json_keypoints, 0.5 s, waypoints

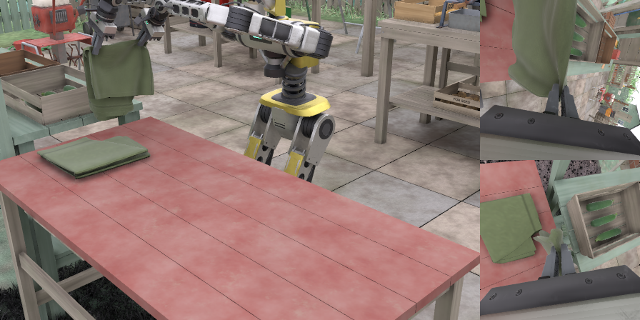R 621 -308 1137, 25 -35 -90, -8 -94 34, 7. L 432 -310 1135, 13 -69 -71, -11 -72 68, 7. Base. Camera 1596 1589 1609, -60 -69 -40, -75 66 -3
{"right": {"points": [591.0, -266.1, 1245.4, 622.2, -295.6, 1132.6, 619.9, -320.9, 1141.8]}, "left": {"points": [416.7, -227.0, 1220.6, 430.3, -319.6, 1144.3, 433.3, -300.3, 1126.1]}, "base": [0.0, 0.0, 0.000]}

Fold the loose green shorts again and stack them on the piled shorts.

{"right": {"points": [589.1, -265.6, 1245.4, 621.3, -296.1, 1133.2, 619.1, -319.9, 1141.9]}, "left": {"points": [415.2, -226.3, 1221.4, 428.8, -318.9, 1145.2, 431.8, -300.0, 1127.2]}, "base": [60.3, 0.0, -0.002]}
